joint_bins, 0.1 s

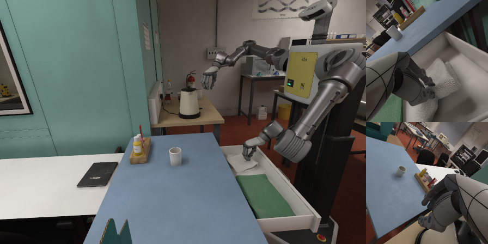R joints 57 99 -63 137 70 -34 32, 541 -309 1131, 11 8 -99, 81 57 14, 24, tips 15 30 134, 25 70 135, 6 71 135, -11 71 132. L joints 40 24 -112 115 -11 -99 121, 360 11 756, 12 0 -99, -99 -1 -12, 0, tips 17 -39 135, 26 -55 136, 2 -53 136, -11 -49 131. Torso joints 801. Base. Camera 764 966 1381, -2 -93 -36, -100 4 -4

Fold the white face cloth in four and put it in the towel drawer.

128 128 128 128 128 128 128 59 128 128 128 128 128 128 128 128 128 128 128 128 125 128 128 127 130 130 128 1 128 128 128 128 128 128 128 128 128 128 128 128 128 128 128 128
